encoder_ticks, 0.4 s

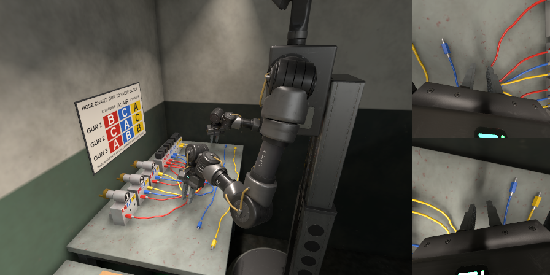R joints 2 19 -6 105 16 -98 52, 452 -409 921, 16 -27 -95, -88 -48 -1, 25. L joints 7 16 -36 111 2 -107 101, 412 200 922, 17 23 -96, 91 -41 7, 25. Torso joints 937. Base. Camera 118 874 1512, 27 -88 -39, -96 -28 -2
2076,2260,1980,3239,2232,934,2640,25,2129,2229,1633,3317,2067,826,3196,25,937,0,0,2048

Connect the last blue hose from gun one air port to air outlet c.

2008,2299,2050,3253,2289,890,2790,25,2030,2303,1653,3408,2142,786,3384,25,937,0,0,2048
